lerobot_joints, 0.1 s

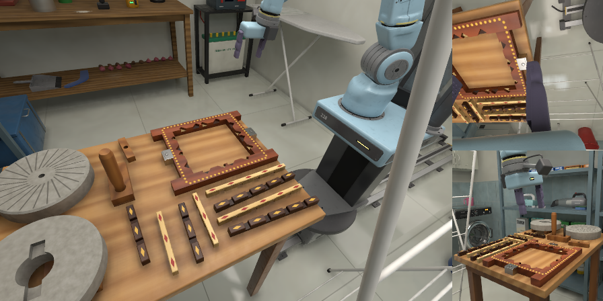R joints 24 14 -2 119 -17 46 -125, 437 -198 238, 9 -12 -99, -100 -1 -9, 72. Torso joints 526. Base. Camera 873 412 492, -36 -63 -68, -89 45 6
{"j1.pos": 24.3, "j2.pos": 14.1, "j3.pos": -2.0, "j4.pos": 118.8, "j5.pos": -17.0, "j6.pos": 45.8, "j7.pos": -124.7, "grip.pos": 100, "t1.pos": 525.5, "forward.pos": 0.0, "left.pos": 0.0, "turn_left.pos": 0.0}

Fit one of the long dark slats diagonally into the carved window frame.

{"j1.pos": 24.3, "j2.pos": 14.1, "j3.pos": -2.0, "j4.pos": 118.8, "j5.pos": -17.0, "j6.pos": 45.8, "j7.pos": -124.7, "grip.pos": 100, "t1.pos": 525.5, "forward.pos": 0.0, "left.pos": 0.0, "turn_left.pos": 0.0}
